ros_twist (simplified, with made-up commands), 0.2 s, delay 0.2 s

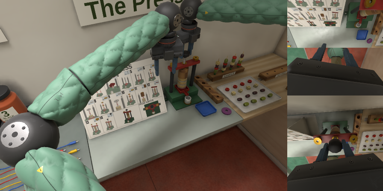R 873 -150 275, 0 0 -100, 16 -99 0, 43. L 744 25 312, 0 0 -100, -23 -97 0, 57. Base. Camera 238 300 725, 69 -24 -69, -38 -92 -6

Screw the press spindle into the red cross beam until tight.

right_twist: {linear: {x: 0.000, y: -0.001, z: -0.002}, angular: {x: 0.00, y: 0.00, z: -2.16}}
right_gripper: {position: 0.036}
left_twist: {linear: {x: 0.000, y: 0.000, z: 0.000}, angular: {x: 0.00, y: 0.00, z: 0.00}}
left_gripper: {position: 0.057}
cmd_vel: {linear: {x: 0.000, y: 0.000}, angular: {z: 0.00}}
